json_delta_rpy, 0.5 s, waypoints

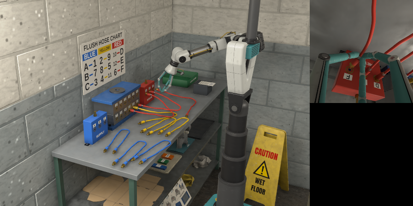R 674 -297 88, 34 17 -93, -12 98 14, 3, tips 0 -12 198, 5 5 198, -2 5 196. Base. Camera -649 1847 1027, 50 -78 -38, -84 -54 1

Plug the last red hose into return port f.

{"arm": {"position": {"x": -0.6, "y": -0.2, "z": -0.5}, "rotation": {"roll": 0.0, "pitch": 0.0, "yaw": -0.5}, "grip": 0.19, "thumb": {"thumb_x": 0.0, "thumb_y": 26.4, "thumb_z": -11.2}, "index": {"index_x": -29.2, "index_y": -19.1, "index_z": -17.1}, "middle": {"middle_x": 24.1, "middle_y": -17.1, "middle_z": -14.1}}, "base": {"forward": 0.1, "left": 0.0, "turn_left": 0.0}}
